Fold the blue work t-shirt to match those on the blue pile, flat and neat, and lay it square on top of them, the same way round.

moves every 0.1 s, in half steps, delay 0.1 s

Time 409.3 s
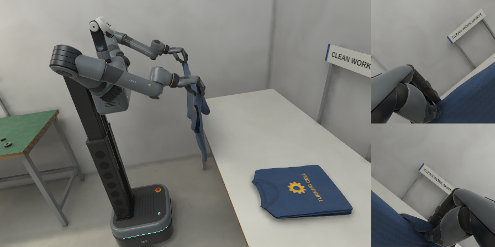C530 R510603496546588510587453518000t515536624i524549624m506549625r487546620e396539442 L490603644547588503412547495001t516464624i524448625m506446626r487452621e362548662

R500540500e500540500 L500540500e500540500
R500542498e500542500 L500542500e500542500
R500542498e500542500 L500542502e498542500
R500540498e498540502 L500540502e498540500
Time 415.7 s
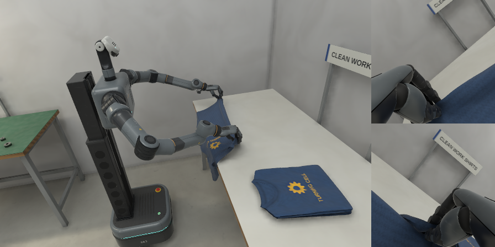C530 R557682508548587506587452510000t515536624i524549624m506549625r487546620e446637444 L552682657548588498413548503001t516464624i524447625m506446626r487452621e423630667

hold
B503500500
B512500500
B524500500
B536500500
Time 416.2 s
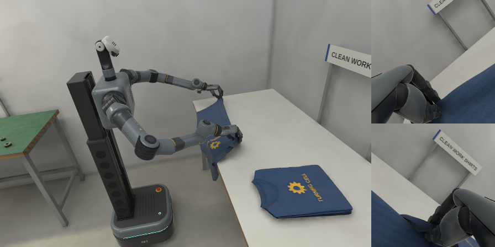C530 R559682508549587506587451510000t515536624i524549624m506549625r487546620e448637444 L553681657549587498413549503001t516464624i524447625m506446626r487452621e425630667

B545500500
B552500500
B558500500
B561500500
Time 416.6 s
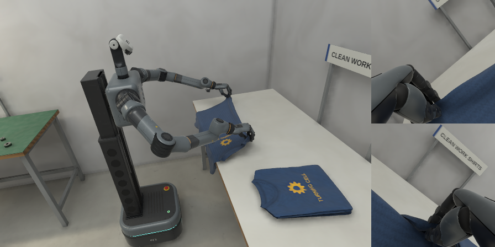C530 R578682511548587506587451510000t515536624i524549624m506549625r487546620e467637447 L572682660548588498413548503001t516464624i524447625m506446626r487452621e444630670

B561500500
B559500500
B555500500
B547500500
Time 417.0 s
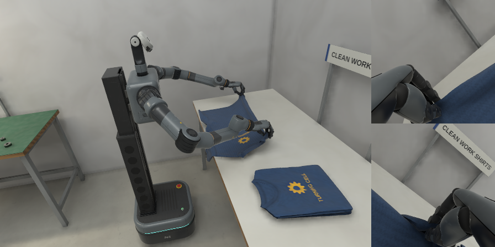C530 R605683515548588506587452510000t515536624i524549624m506549625r487546620e493637451 L599682664548588498412548503001t516464624i524447625m506446626r487452621e470630673

B538500500
B528500500
B516500500
hold
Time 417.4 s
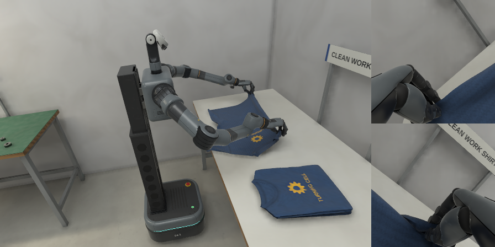C530 R622683517548588506587452510000t515536624i524549624m506549625r487546620e511637453 L617683666548588498412548503001t516464624i524447625m506446626r487452621e487630676

hold
hold
hold
R504502501
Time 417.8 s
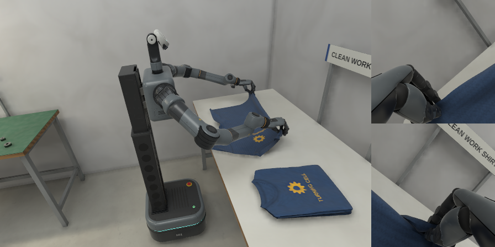C530 R623682517548587506587451510000t515536624i524549624m506549625r487546620e512637454 L617682666548587498413549503001t516464624i524447625m506446626r487452621e489630676

hold
hold
hold
hold
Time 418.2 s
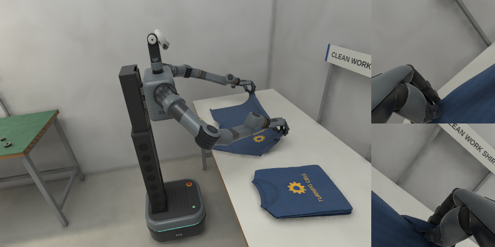C530 R623682517548587506587452510000t515536624i524549624m506549625r487546620e512637454 L618682666548588498412548503001t516464624i524447625m506446626r487452621e489630676

hold
hold
hold
hold
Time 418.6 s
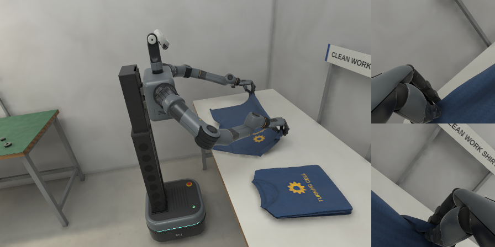C530 R623682517548587506587452510000t515536624i524549624m506549625r487546620e512637454 L618682666548588498412548503001t516464624i524447625m506446626r487452621e489630676

R504506501 L504506501
R510514501 L508514501
R514518502 L512518502
R516520502 L514520504
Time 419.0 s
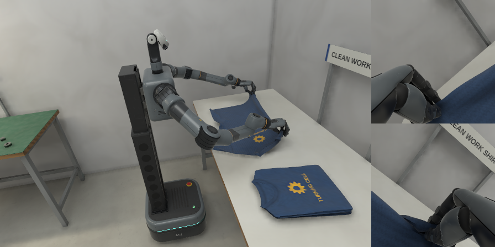C530 R625684517548587506587452510000t515536624i524549624m506549625r487546620e513638455 L619684666548588498412548503001t516464624i524447625m506446626r487452621e489632675

R516524502 L516524502
R516526500 L516526502
R518526501500500502500 L518526503
R520528503 L518528503500500502500
